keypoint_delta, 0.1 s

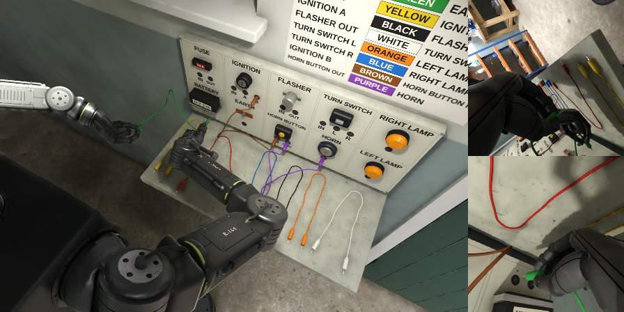R -105 783 614, 33 3 94, -36 93 10, 3, tips 12 29 104, 20 45 105, 4 44 105, -9 36 47, -18 35 43. L -295 714 546, 80 43 42, -32 -28 90, 7, tips 13 -28 105, 20 -48 105, 5 -48 105, -9 -35 47, -18 -35 43. Base. Camera 868, -1 84 54, 100 1 0

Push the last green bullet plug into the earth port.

R504515527492494503498487503t501512496i499495498m500493496r500500500l500500500 L482498511505492496501489509t500487496i499506498m500506497r500500500l500500500
